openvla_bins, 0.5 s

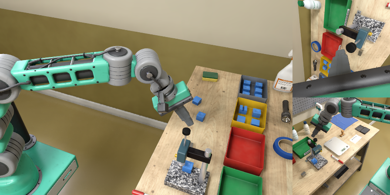R 141 78 787, 53 62 58, -84 48 26, 0. Camera 886, -1 -78 -63

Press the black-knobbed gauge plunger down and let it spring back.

128 157 148 128 128 128 1
